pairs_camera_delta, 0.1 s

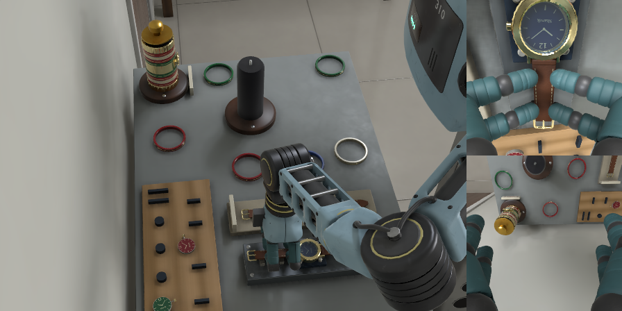R -31 -330 1104, 2 64 77, 10 76 -64, 112, tips 19 -66 131, 19 66 131, -19 66 131, -19 -66 131. L 80 181 1182, -2 74 67, 10 67 -74, 9, tips 19 12 109, 19 -13 109, -19 -12 109, -19 12 109. Base. Camera 1057, -2 -64 -77

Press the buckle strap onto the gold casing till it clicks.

R: position x=+0 y=+0 z=+0 | L: position x=+0 y=+1 z=+2 rotation rx=+5.0 ry=-0.8 rz=+0.5 grip=-9 thumb thumb_x=+0 thumb_y=-5 thumb_z=-3 index index_x=+0 index_y=+8 index_z=-5 middle middle_x=+0 middle_y=+8 middle_z=-5 ring ring_x=+0 ring_y=-8 ring_z=-5 | base forward=+0 left=+0 turn_left=+0.0
